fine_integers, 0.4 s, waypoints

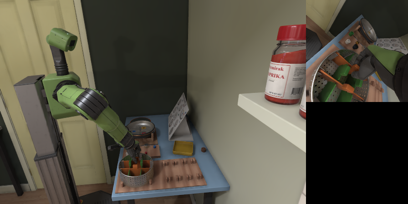R 357 -288 86, 22 -14 -96, 33 94 -6, 27, tips 16 27 125, 22 69 125, 5 68 124, -10 40 66. Base. Camera 202 -1084 720, 30 89 -35, 94 -34 -5
35718,-28772,8566,4792,28526,-1502,2693,1582,2680,12463,2157,6914,12508,464,6832,12396,-1021,4032,6565,0,0,0

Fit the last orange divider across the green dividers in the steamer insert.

35789,-28769,10443,4794,28525,-1502,2847,1584,2517,12469,2318,6878,12528,576,6898,12501,-1021,4033,6601,-12,0,2
